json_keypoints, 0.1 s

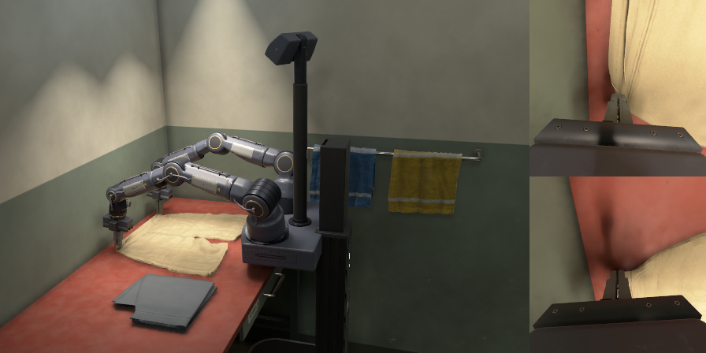R 704 -236 849, 11 0 -99, -99 0 -11, 2. L 705 125 849, 11 0 -99, -99 0 -11, 2. Base. Camera -423 1797 1768, 27 -91 -32, -96 -28 -2
{"right": {"points": [690.9, -236.4, 968.1, 714.7, -236.3, 849.9, 692.9, -236.3, 847.6]}, "left": {"points": [691.7, 125.1, 968.7, 693.9, 125.1, 848.2, 715.7, 125.0, 850.6]}, "base": [0.0, 0.0, 0.000]}

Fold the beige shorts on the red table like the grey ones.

{"right": {"points": [690.6, -235.9, 968.0, 721.8, -236.0, 850.7, 685.1, -236.1, 846.8]}, "left": {"points": [691.3, 125.3, 968.1, 686.0, 125.3, 846.9, 722.6, 125.2, 850.8]}, "base": [-0.1, 0.0, 0.000]}
